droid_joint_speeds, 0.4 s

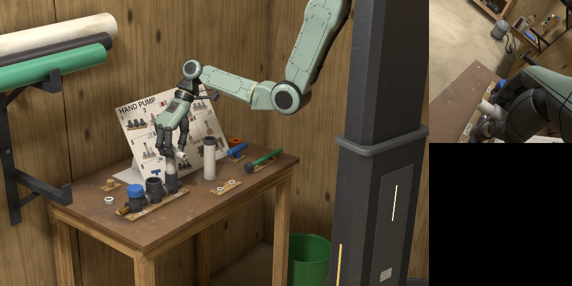R joints -22 12 87 36 -92 -77, 467 291 946, 1 -1 -100, -22 97 -1, 28, tips 20 31 148, 31 79 150, 9 79 149, -14 52 67. Torso joints 835. Base. Camera -1163 1301 1801, 75 -53 -40, -58 -81 0

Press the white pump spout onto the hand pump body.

[0.00, 0.00, 0.00, 0.00, 0.00, 0.00, 0.86, -0.013, -0.108, 0.043, 0.010, 0.059, 0.021, 0.002, 0.051, 0.021, 0.000, 0.000, 0.000, 0.002, 0.000, 0.000, 0.000]
